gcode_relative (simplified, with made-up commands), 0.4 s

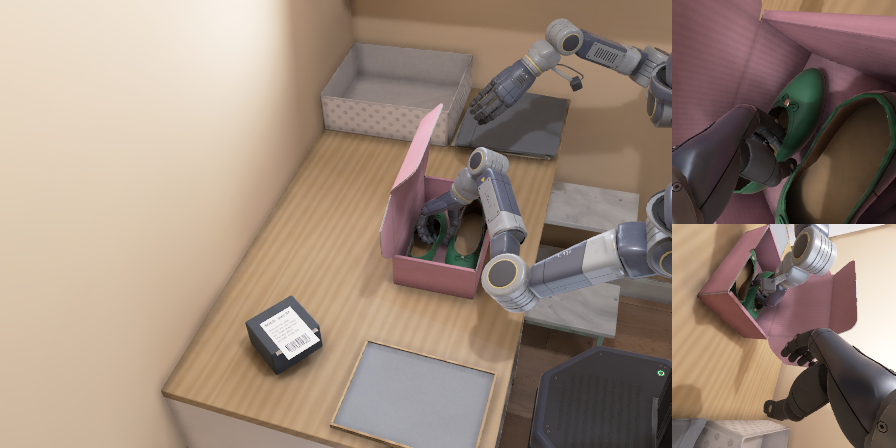R 480 -272 1021, 62 -17 -77, 26 97 -1, 67, tips 15 6 124, 21 88 126, 4 88 125, -13 89 122, -27 88 110. L 537 -1 828, -5 37 -93, -96 23 14, 16, tips 15 -30 124, 22 -61 125, 4 -62 125, -12 -62 121, -28 -65 109. Base. Camera 288 1150 2009, 30 -66 -69, -94 -33 -9

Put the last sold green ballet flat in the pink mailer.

T1 G91 G1 X0.0 Y0.0 Z0.0 A0.0 B0.0 C0.0 S67.5
T2 G91 G1 X0.4 Y0.1 Z43.3 A0.0 B0.0 C0.0 S21.7
T2 M100 (index) -1.2 0.0 0.2
